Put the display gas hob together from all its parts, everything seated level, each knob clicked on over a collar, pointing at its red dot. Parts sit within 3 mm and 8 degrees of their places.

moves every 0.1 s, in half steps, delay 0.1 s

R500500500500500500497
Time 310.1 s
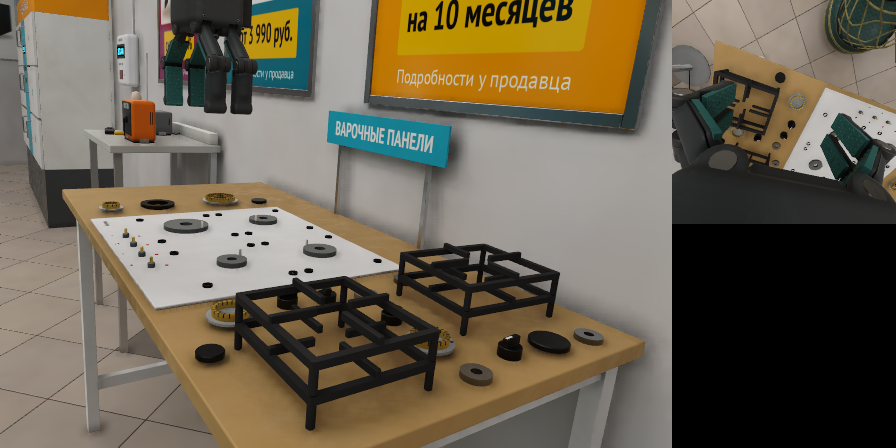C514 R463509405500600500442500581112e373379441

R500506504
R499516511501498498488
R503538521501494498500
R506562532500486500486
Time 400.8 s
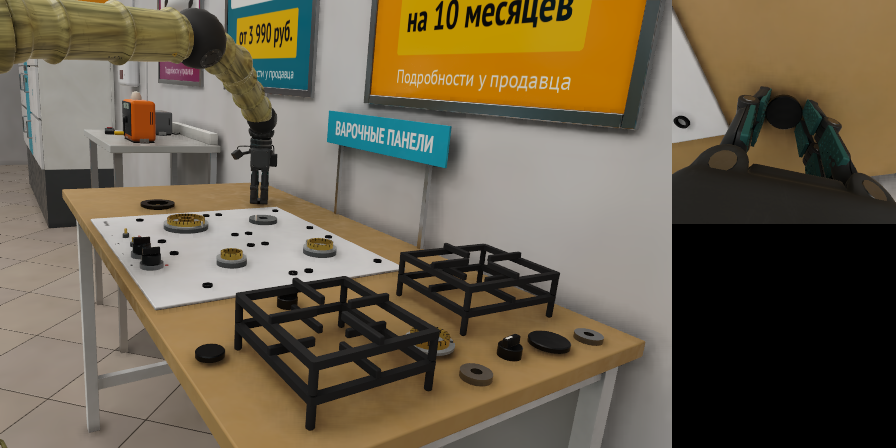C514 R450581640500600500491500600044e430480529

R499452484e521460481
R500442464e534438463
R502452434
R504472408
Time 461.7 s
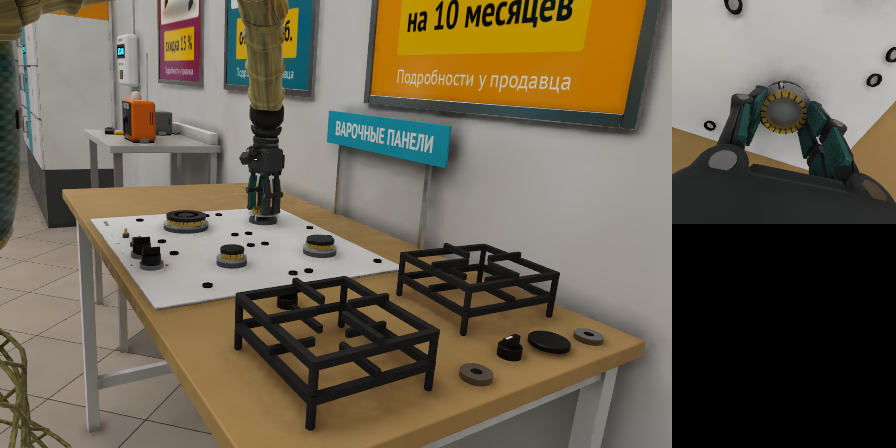C514 R461575578500600500436500577053e459447481

R500510500
R500508500
R500508500
hold
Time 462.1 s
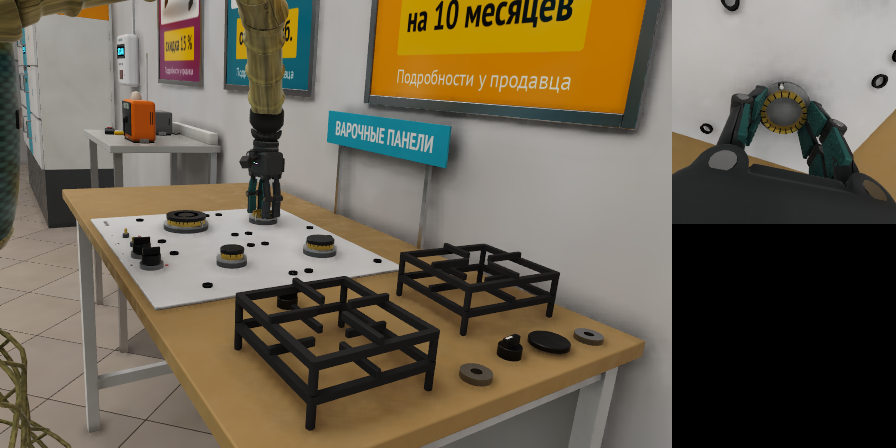C514 R461577578500600500436500577053e459448482

R498502499
hold
hold
R498502499500500500513
R500500500
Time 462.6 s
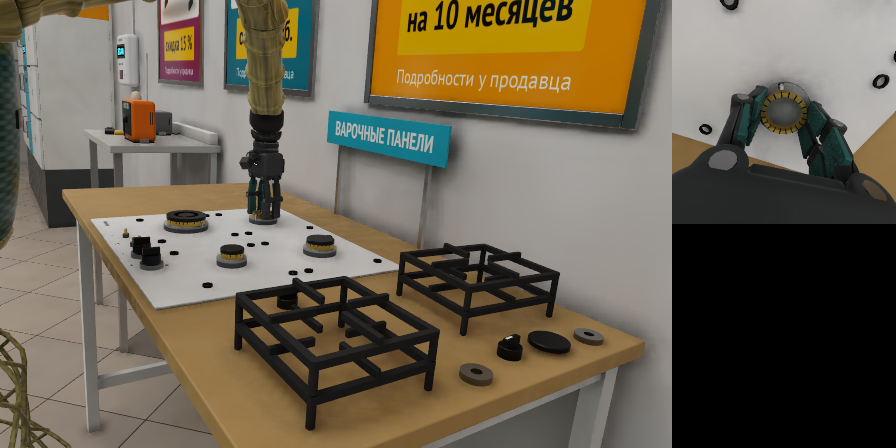C514 R460578578500600500436500577063e459448482

R500498500
hold
hold
hold
hold
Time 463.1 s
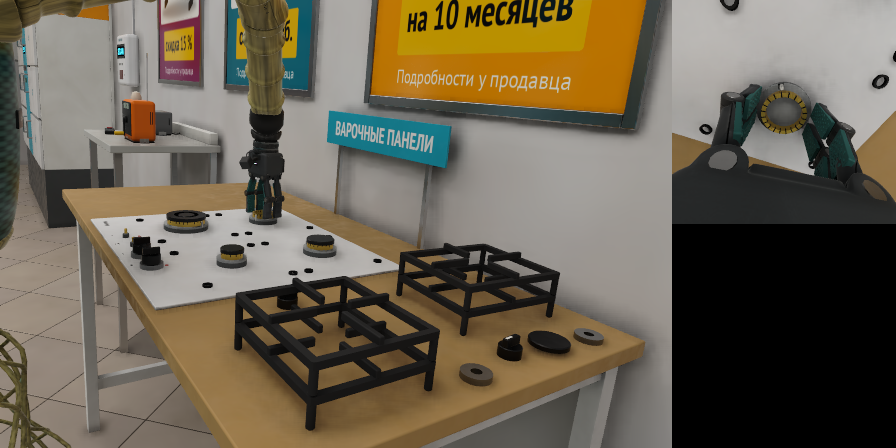C514 R461577578500600500436500577066e459448482

hold
R500488500
R502474496e504486488
R518466478e514476471
R537466454e525468454
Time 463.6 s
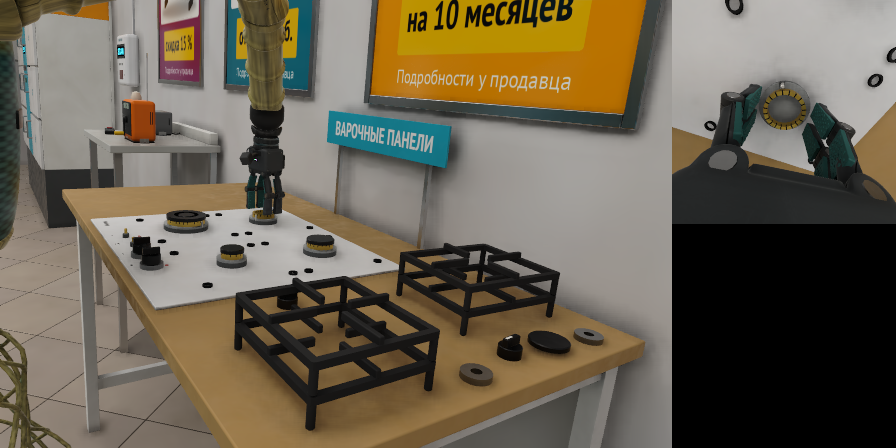C514 R463572575500600500436500577066e460444479

R554470433e534464441
R564478422e540470433
R567484420e540474428
R566488417500500500503e538478429
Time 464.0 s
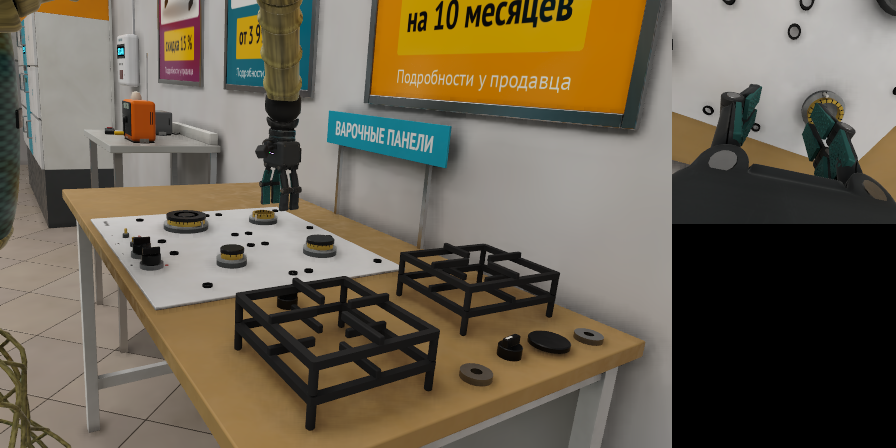C514 R475568560500600501436500577066e469437464

R566486417e536480428
R566484417e534482428
R566486417e531486428
R566488417e530488428
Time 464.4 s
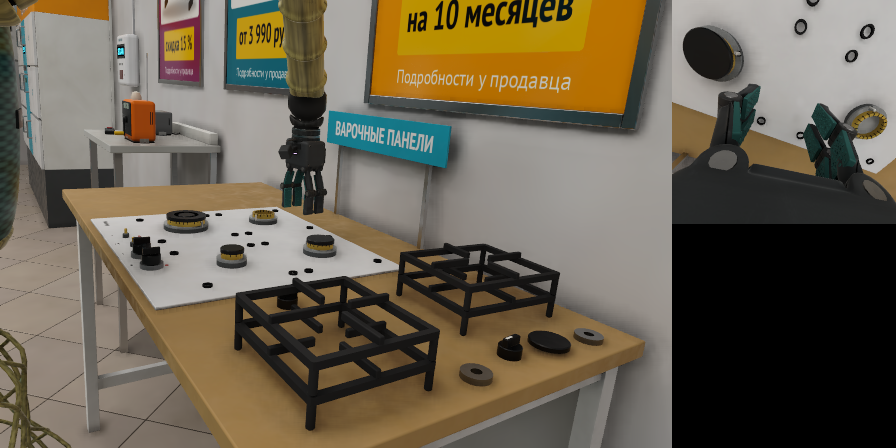C514 R490565542500600501436499576069e476433448

R566488417e527490428
R568486418e525492428
R565486419e523494427
R565488419e521496428
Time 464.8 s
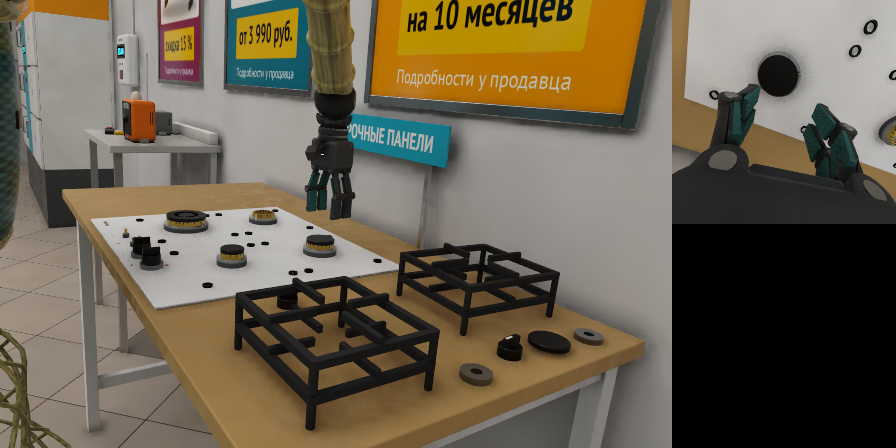C514 R505562524500600501436499576069e482431431

R566488417e518496428
R566486417497500501503e518500428
R568486418e516502428
R567488420e513502430
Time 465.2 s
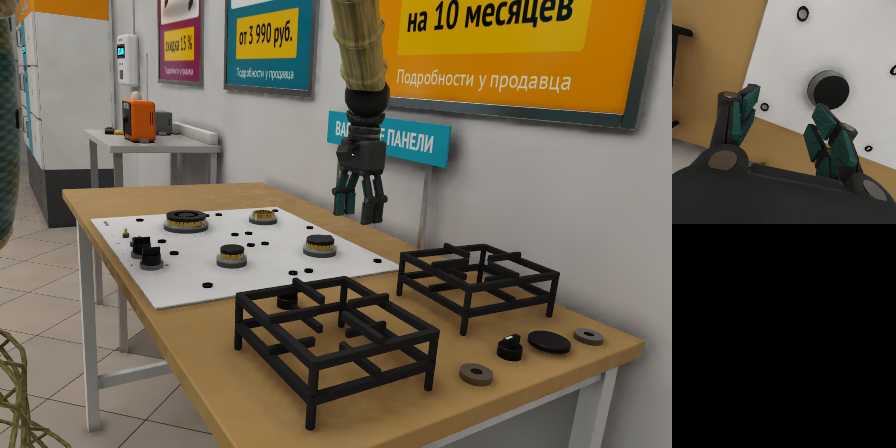C514 R520559505500600500436500576072e486431414

R565488419e510504431
R566486417e508504430
R568486418e507506432
R567486420e505508436
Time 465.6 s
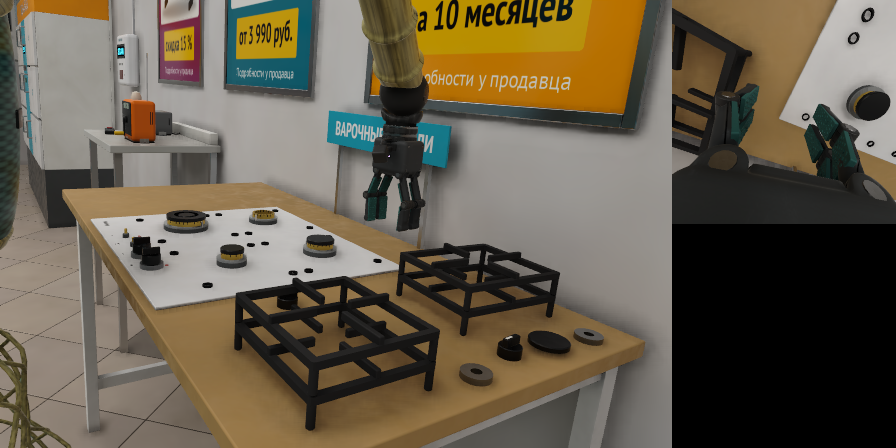C514 R535556487500600500435500576072e488432398

R565488419e505512437
R565488419e504512439
R566488417e502512443
R566488417e500514446
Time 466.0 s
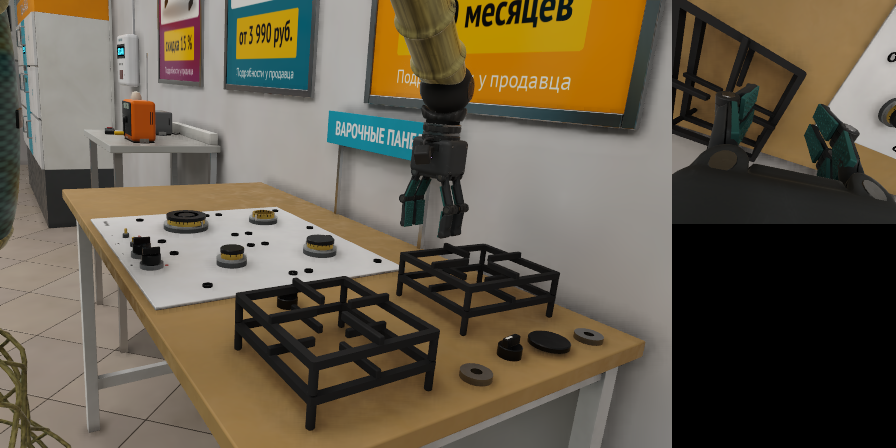C514 R550554469500600500436500576072e489435384

R565488419e501516449
R565486419e502518452
R565490419e502520456
R565496419e502522461
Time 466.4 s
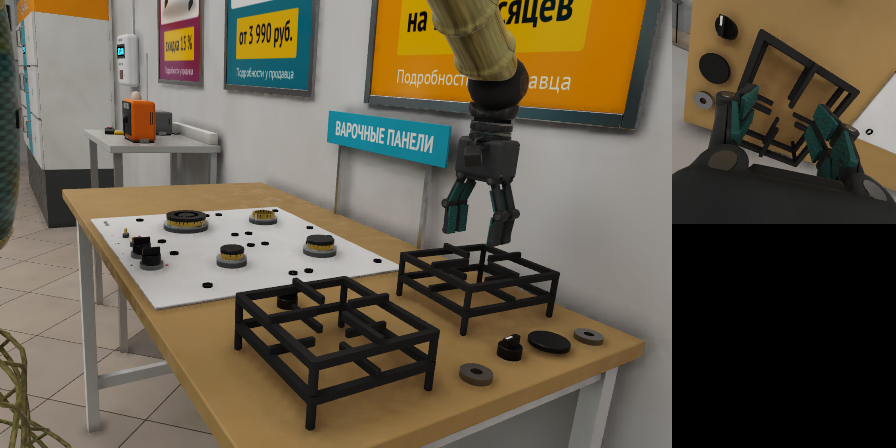C514 R565551450499600500436499576072e490439373

R567502420e504526466
R566512421e505532471
R559534427e510540480
R553552435e513548487
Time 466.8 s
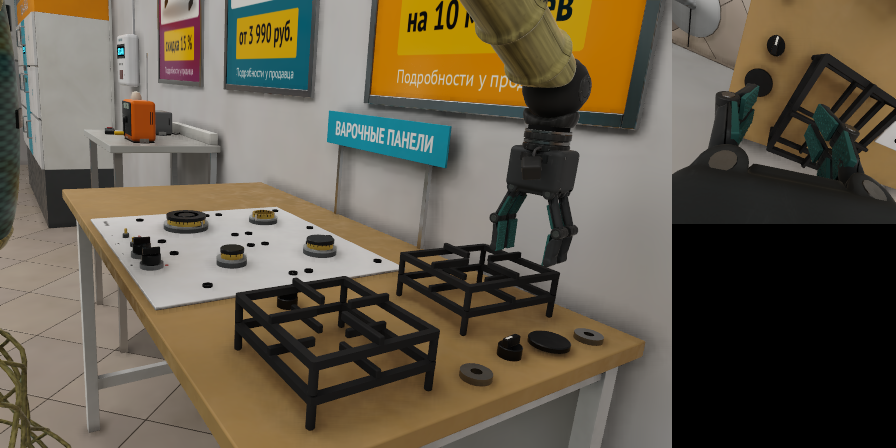C514 R579555432499600500436499576072e492447367

R538562454
R521564475
R507548490
R501528498
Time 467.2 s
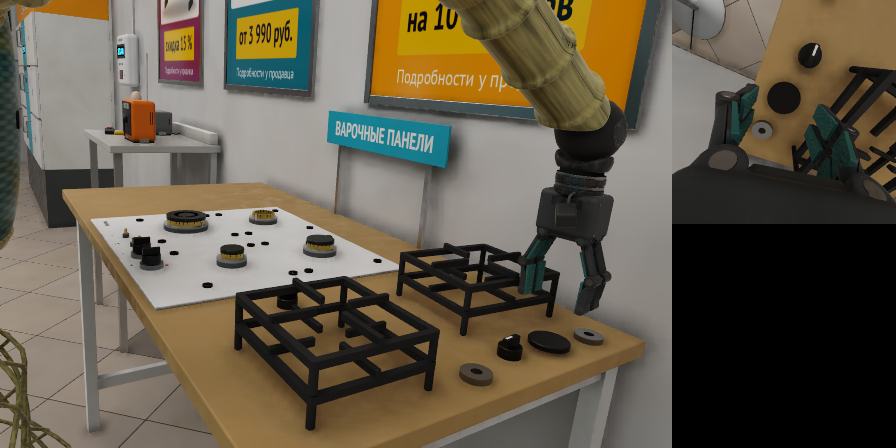C514 R585568425499600500436499576072e495456368

R499512502
hold
hold
hold
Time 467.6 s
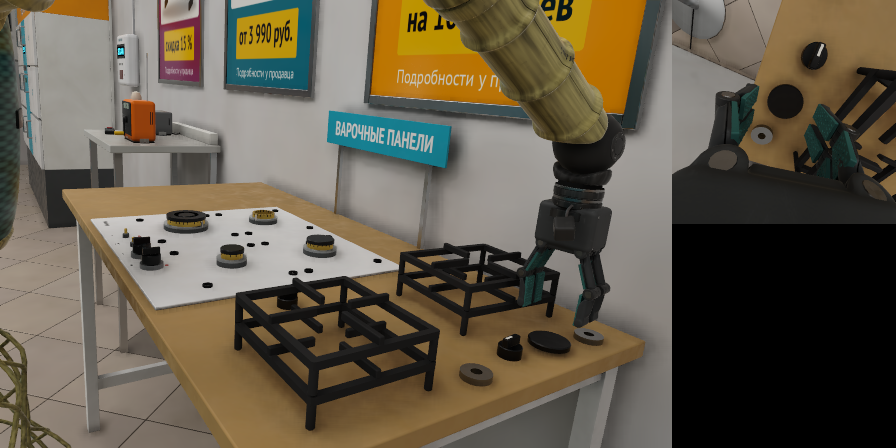C514 R585570425500600500436500577072e495457368

hold
hold
hold
R499498502
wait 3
R500506504
R500518504
R499532506
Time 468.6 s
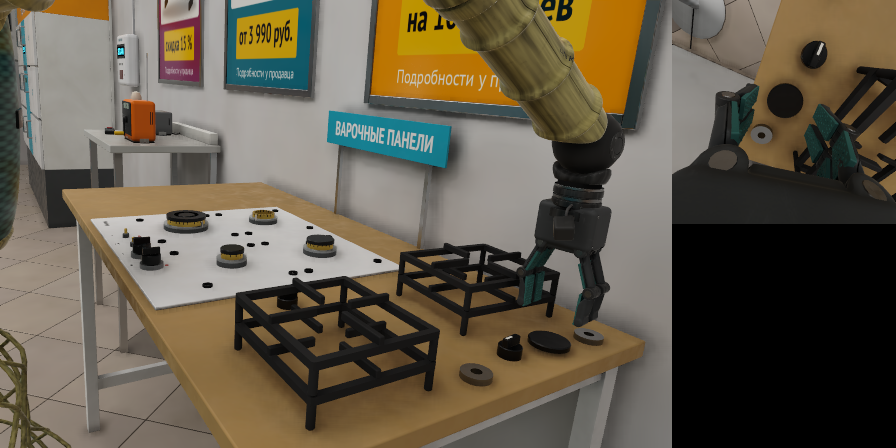C514 R585571426500600500436500577072e495458369

R499540506501500498500
R500540504
R500534500e506524501
R500522500
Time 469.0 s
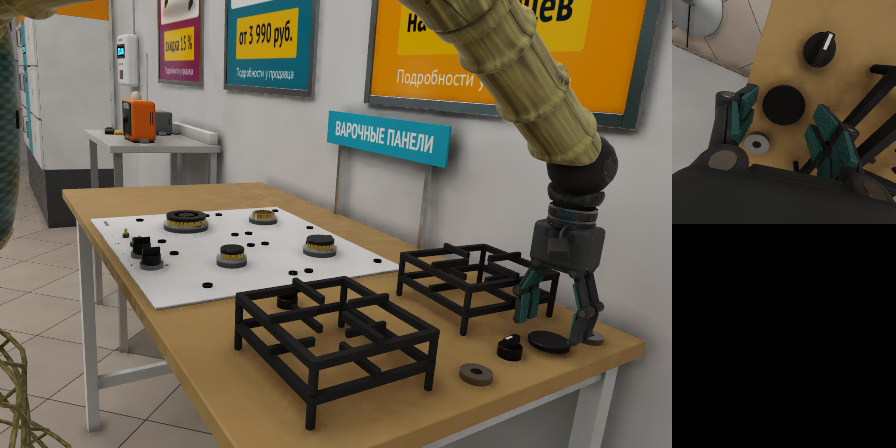C514 R585579427500600500436500576072e497462371

R498514499
hold
hold
R499498502500500500460
